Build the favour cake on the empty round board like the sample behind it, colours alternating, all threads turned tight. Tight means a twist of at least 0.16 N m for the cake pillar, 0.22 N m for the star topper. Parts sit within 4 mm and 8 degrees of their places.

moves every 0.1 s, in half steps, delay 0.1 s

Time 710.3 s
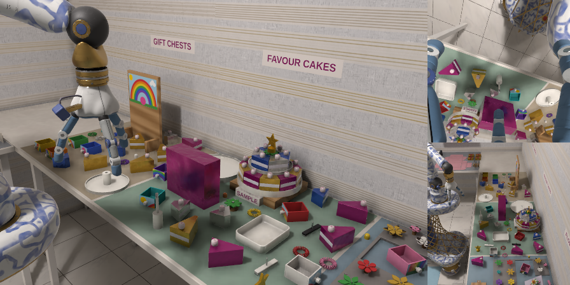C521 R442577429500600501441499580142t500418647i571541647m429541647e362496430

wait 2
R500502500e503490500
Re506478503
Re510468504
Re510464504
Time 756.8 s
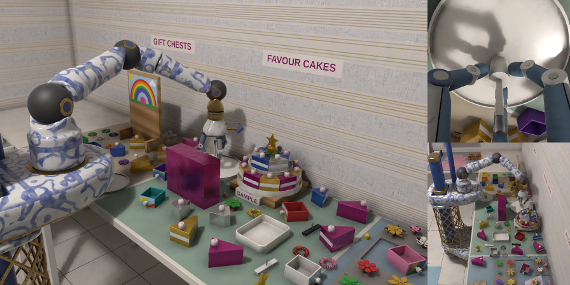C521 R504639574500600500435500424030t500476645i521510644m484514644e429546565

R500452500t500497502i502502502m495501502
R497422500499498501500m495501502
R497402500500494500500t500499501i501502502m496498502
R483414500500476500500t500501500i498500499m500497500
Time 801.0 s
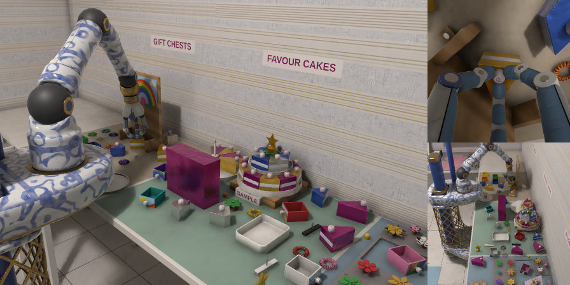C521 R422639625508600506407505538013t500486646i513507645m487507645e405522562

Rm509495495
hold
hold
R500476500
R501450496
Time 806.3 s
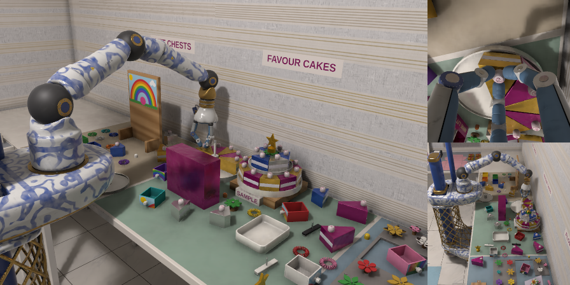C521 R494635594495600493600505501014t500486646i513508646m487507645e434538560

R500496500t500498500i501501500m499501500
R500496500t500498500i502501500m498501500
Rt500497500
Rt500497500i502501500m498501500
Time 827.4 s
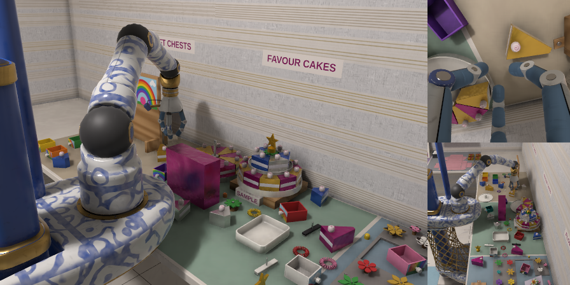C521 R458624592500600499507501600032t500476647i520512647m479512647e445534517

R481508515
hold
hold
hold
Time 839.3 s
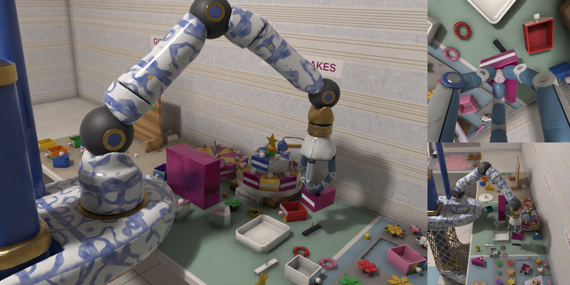C521 R565615473501600500553499585012t500487646i513507646m488507645e496509468

R423446584499486501500
R424448582500486500500
R423446584501486501500
R424448582500486503500
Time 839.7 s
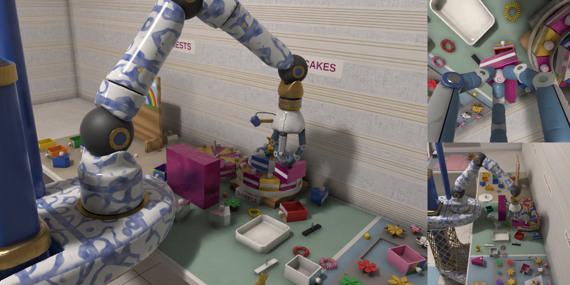C521 R549603491501600500544499590012t500487646i513507646m488507645e480499471

R424450582500486503500
R420464587500486500500
R417482589500486500500
R418496591501486501500
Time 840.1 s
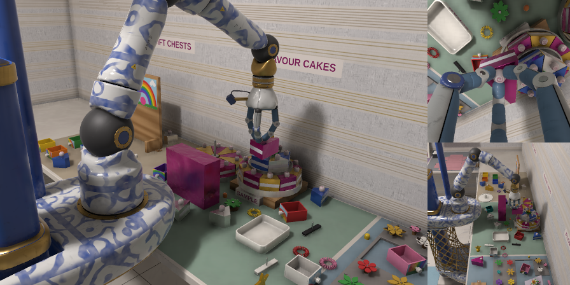C521 R530593510501600500533499594012t500487646i513507646m488507645e467494471

R418502591501486501500
R418520588501486501500
R423538584501486501500
R425554581501486501500
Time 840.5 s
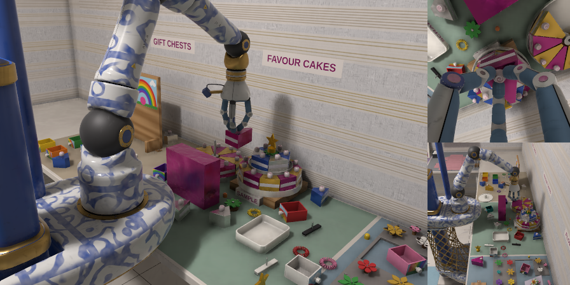C521 R513596529501600501524499597012t500487646i513507646m488507645e463496478

R427560579501486501500e483526556
R428564578500488500500
R431564575501490499500
R434562572503494500500
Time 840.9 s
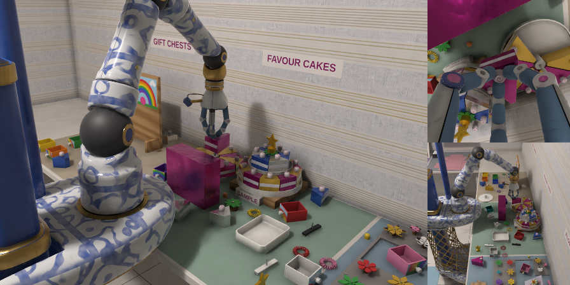C521 R500607544500600500515500599012t500487646i513507646m488507645e460500487

R440556562
R460546542
R478536523
R492520509i489493494m510495495
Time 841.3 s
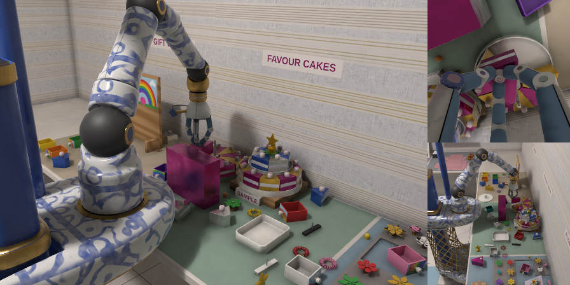C521 R488619557500600501513499599012t500487646i513508646m488507645e457508497

hold
hold
hold
hold
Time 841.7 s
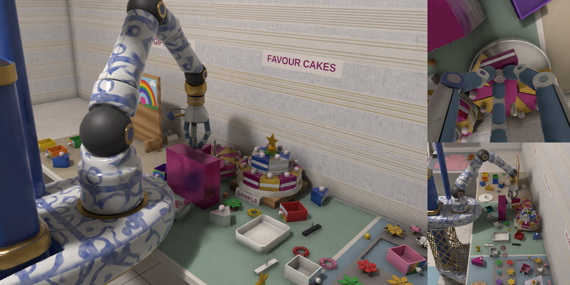C521 R486622558500600501513499599012t500487646i513507646m488507646e457509499

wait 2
R503500500
hold
R500500500
hold
R500500500
R501508499
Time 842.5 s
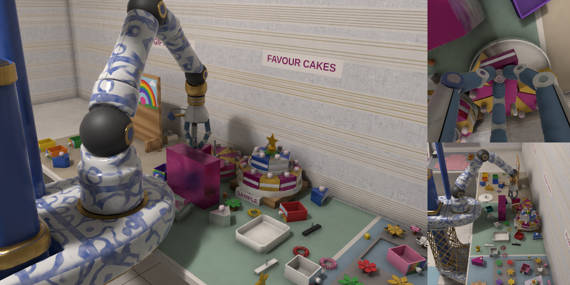C521 R487622558500600501513499599012t500487646i513507646m488507646e458509499

R501516499
R501528499
R500538500
R500540500
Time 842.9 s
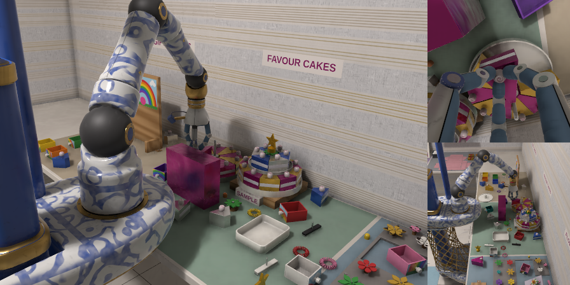C521 R487626558500600501513499599012t500487646i513507646m488507646e459512501

R500534500
R503522500
R504512501
R503508500
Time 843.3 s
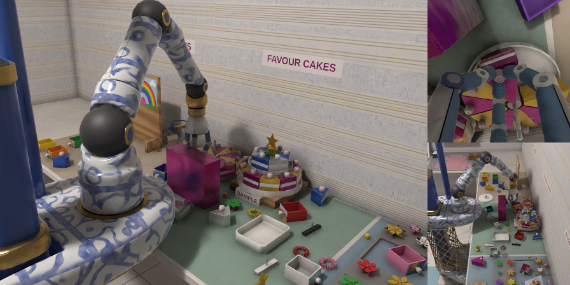C521 R487632558500600501513499599012t500487646i513507646m488507646e460515503

R501508499
R500508497
R500508497t500506497i491495495m508496496
R500506497t500502499i497498499m503499499
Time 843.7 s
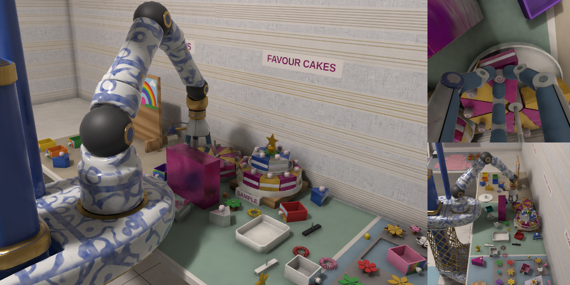C521 R488634557500600501513499599012t500487646i513507646m488507646e460516504

R500504500t500499500i501500500m499500500
Rt500499500i501501500m499501500
R500500500t500498500i502501500m498501500
Rt500498500i502501500m498501500
Rt500495500i504502500m496502500
Rt500495500i503502500
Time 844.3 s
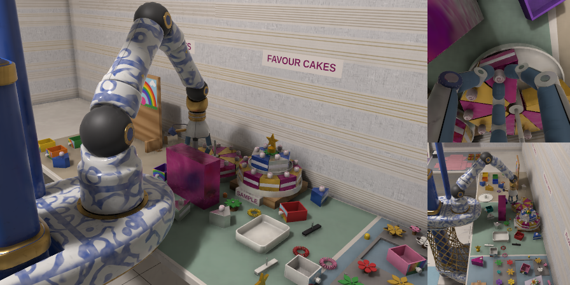C521 R488635557500600501513499599017t500484646i515509646m485508646e460516504

hold
R500496500
R500476500
R497452500t500497500i503502500m497502500
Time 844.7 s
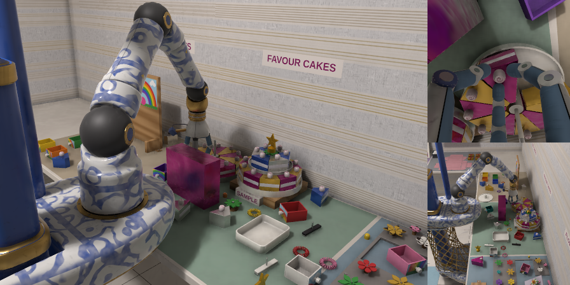C521 R488635557500600501513499599025t500479646i518510646m482510646e460516504

R492426500497498500500
R483406503
R470398505
R453402508
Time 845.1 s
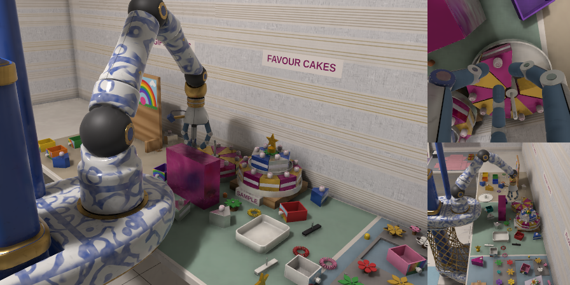C521 R486621558500600500512500599031t500477646i520512646m480512646e457509498

R427432513500500500500
R404468516
R390500519
R389516521500498500500e449508512
